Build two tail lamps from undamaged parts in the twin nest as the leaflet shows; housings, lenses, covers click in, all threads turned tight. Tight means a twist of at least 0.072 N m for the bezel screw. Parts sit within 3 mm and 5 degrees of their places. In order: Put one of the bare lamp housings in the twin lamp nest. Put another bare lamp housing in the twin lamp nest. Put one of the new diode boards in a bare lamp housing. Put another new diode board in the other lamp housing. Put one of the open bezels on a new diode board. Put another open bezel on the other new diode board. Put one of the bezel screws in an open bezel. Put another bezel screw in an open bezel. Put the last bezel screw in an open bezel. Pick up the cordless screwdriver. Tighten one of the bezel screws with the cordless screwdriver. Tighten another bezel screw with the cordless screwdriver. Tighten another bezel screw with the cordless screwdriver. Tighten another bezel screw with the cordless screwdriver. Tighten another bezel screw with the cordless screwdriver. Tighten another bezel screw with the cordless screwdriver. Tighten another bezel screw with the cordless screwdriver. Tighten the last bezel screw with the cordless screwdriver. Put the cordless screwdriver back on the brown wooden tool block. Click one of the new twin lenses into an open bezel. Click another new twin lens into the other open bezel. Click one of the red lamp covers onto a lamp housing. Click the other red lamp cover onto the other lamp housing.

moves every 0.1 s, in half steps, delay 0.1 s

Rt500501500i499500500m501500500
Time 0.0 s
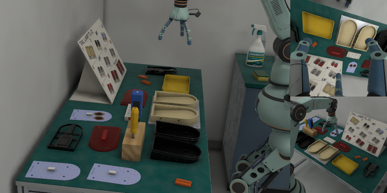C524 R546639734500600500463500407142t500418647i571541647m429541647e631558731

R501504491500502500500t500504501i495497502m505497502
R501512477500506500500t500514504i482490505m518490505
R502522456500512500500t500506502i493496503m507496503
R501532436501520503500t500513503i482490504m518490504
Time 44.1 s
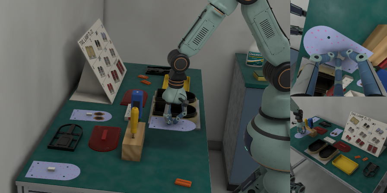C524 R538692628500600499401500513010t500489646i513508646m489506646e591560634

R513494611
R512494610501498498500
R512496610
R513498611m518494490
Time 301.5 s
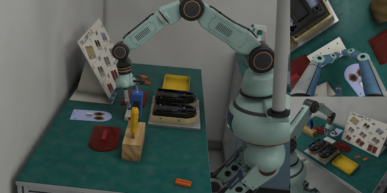C524 R495704678520597486415510448076t500495645i518510648m403556627e552591686

R499502487474442514500
R500502486475440517500
R502502487474440519500
R500502488475442520500
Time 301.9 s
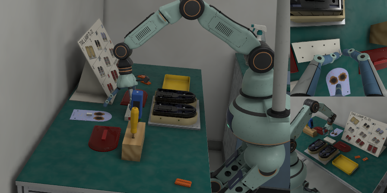C524 R495704674517595475446488417076t500494645i518510648m403556627e552590688

R499502487476444522500
R500504486476444522500
R502504487476442525500
R502504487478444526500
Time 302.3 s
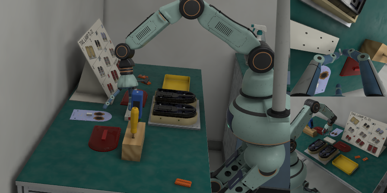C524 R495705671514592464489466407076t500494645i518510648m403556627e552590690

R500504486477444528500
R499508487479446529500
R500508488480448530500
R500510488481454528500
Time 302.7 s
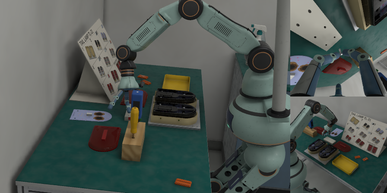C524 R494706668511589455534454418076t500494645i518510648m403556627e551591691

R499512490485462523500
R499512494490476515500
R499512497495488508500
R501508498498494503500
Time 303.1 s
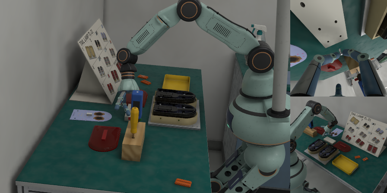C524 R494709666509586450555453431076t500494645i518510648m403556627e550594692

R500504500499498502500
R500500500
hold
hold
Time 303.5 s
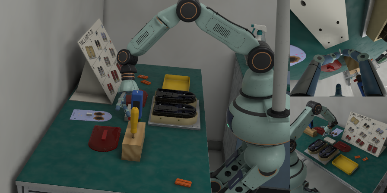C524 R494709666509586449556453432076t500494645i518510648m403556627e550594692

hold
R500506500
R500514500
R500518500
R499516502
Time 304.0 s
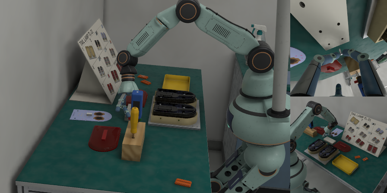C524 R494712666509586449556453432076t500494645i518510648m403556627e549595692

R499510504
R501504506
R501502506
hold
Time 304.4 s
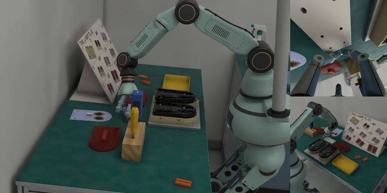C524 R494713667509586449556453432076t500494645i518510648m403556627e549596693

R501500503
hold
hold
hold
R501498503
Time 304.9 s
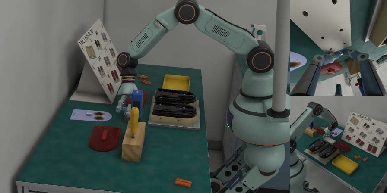C524 R495713667509586449556453432076t500494645i518510648m403556627e549596693

hold
hold
R499500502
R499498502
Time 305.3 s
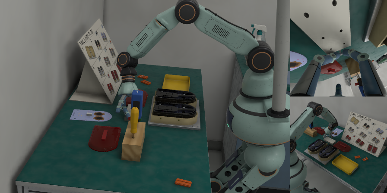C524 R495713668509586449556453432076t500494645i518510648m403556627e549596693

R501498503
hold
R501498503
R499498502504500501500
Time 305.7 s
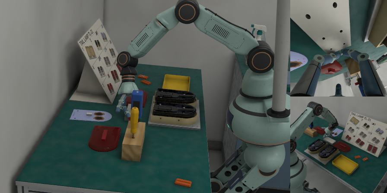C524 R495712668509586449556453432076t500494645i518510648m403556627e549596694

R500498500510500499500
R501498498516500498500
R500498500520500499500i499500500
R498498499521500497500
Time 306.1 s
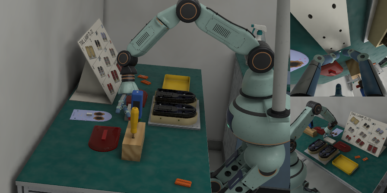C524 R495712669510590458556460427076t500495645i517510648m403556627e550594691

R499498497521500497500
R499498497523500498500i499499500
R501498498523498498500
R500498500521498497500
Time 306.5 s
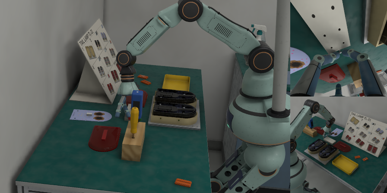C524 R495712669512596474556472422075t500495645i516509648m403556627e551592686

R500500500521500497500
R500500500523500498500i499500500
R501500498523500498500
R499500497521500497500
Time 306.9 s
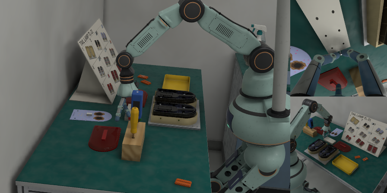C524 R495712669513599490555484418074t500495645i516509647m403556627e551592681

R500502500520500499500i499499500
R500502500513500499500
R502500501
hold
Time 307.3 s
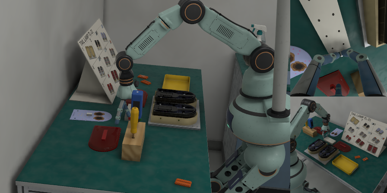C524 R495712670514599499555491417074t500495645i515508647m403556627e551592678

R499500502i499500500
R499500502
hold
Ri499499500
hold
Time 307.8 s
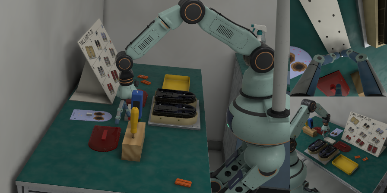C524 R495712670514599499555491417072t500495645i513507647m403556627e551592678

Rt500501500
Ri499499500
Ri499499500
hold
Ri498499500
R501500496i498499499
R500498493i498499499
R500492493
R499486497
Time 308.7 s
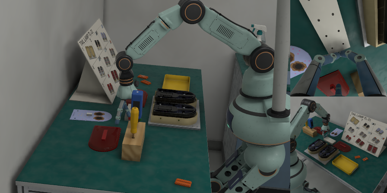C524 R495712669514599499555491417070t500495645i511506647m403556627e551592678

R500484500
R500486500
R498490499
hold
